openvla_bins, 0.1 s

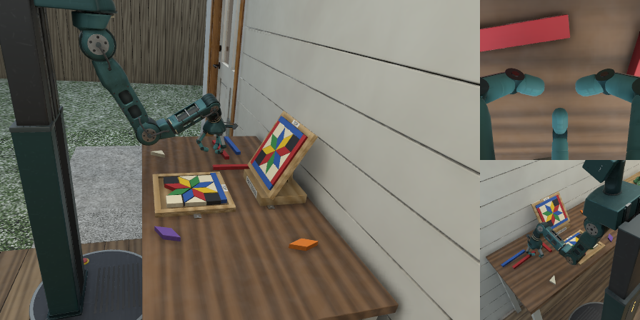R -120 -37 1439, -10 91 40, -29 36 -89, 38, tips 0 -27 136, 23 14 136, -23 14 136. Base. Camera 1431, 9 -90 -42

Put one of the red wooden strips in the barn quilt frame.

134 124 147 129 121 125 65 128 128 128 128 128 128 128 128 128 128 128 128
